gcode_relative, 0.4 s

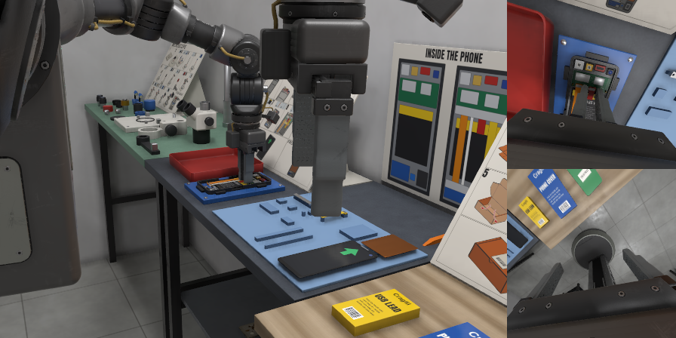R 318 -161 1061, 0 0 -100, -31 -95 0, 110. L 515 553 811, 0 0 -100, 13 -99 0, 15. Base. Camera 135 -508 1188, 34 89 -30, 94 -35 1

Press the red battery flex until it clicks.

T2 G91 G1 X3.7 Y-0.8 Z6.2
